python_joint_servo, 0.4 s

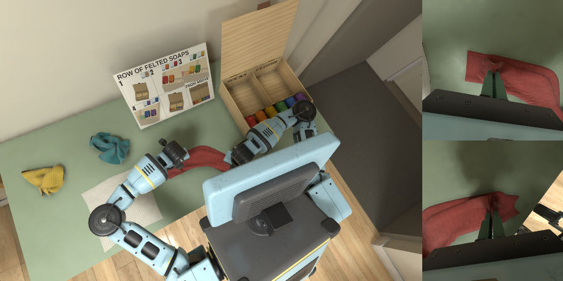R joints 124 31 -92 133 91 -88 157, 338 -95 863, -1 -1 -100, -82 -58 1, 5. L joints 127 35 -97 111 -88 85 -105, 475 134 861, 1 0 -100, 0 -100 0, 4. Torso joints 341. Base. Camera 268 181 1868, 21 -23 -95, -49 -87 10
right.servo_j([2.158, 0.548, -1.609, 2.328, 1.591, -1.541, 2.736])
right.gripper.move(0.005)
left.servo_j([2.213, 0.618, -1.690, 1.931, -1.539, 1.483, -1.836])
left.gripper.move(0.004)
torso.move(0.341)
base.move(0.000, 0.000, 0.000)

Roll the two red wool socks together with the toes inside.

right.servo_j([2.160, 0.546, -1.638, 2.340, 1.571, -1.519, 2.748])
left.servo_j([2.200, 0.622, -1.698, 1.948, -1.558, 1.470, -1.822])
left.gripper.move(0.005)
torso.move(0.339)
